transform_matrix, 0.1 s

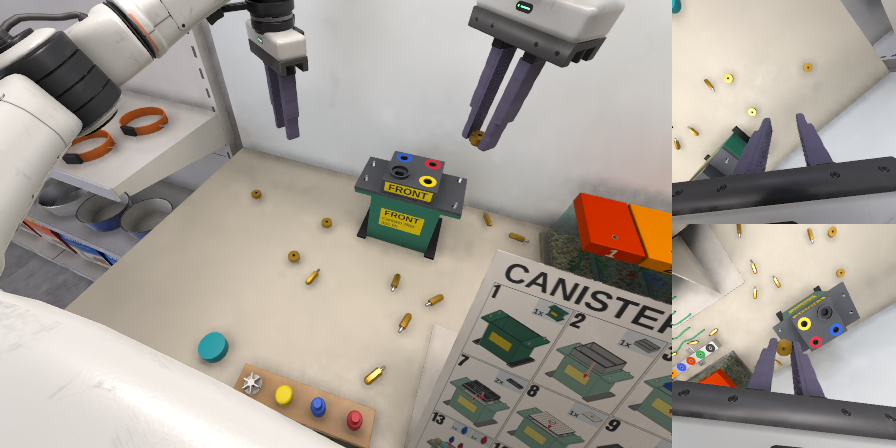R 559 -17 288, 4 3 -100, 65 76 5, 22. L 580 320 214, 0 0 -100, 58 82 0, 39. Base. Head 23 49. Camera 142 31 510, 61 26 -75, 39 -92 0
right matrix: -0.757 0.652 0.037 0.559 0.653 0.757 0.027 -0.017 -0.010 0.045 -0.999 0.288; gripper: 0.022
left matrix: -0.817 0.576 -0.001 0.580 0.576 0.817 0.002 0.320 0.002 0.001 -1.000 0.214; gripper: 0.039
base: 0.000 0.000 0.000
head: 0.400 0.849

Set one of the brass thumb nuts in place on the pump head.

right matrix: -0.788 0.616 0.017 0.562 0.616 0.788 0.006 -0.025 -0.010 0.015 -1.000 0.243; gripper: 0.000
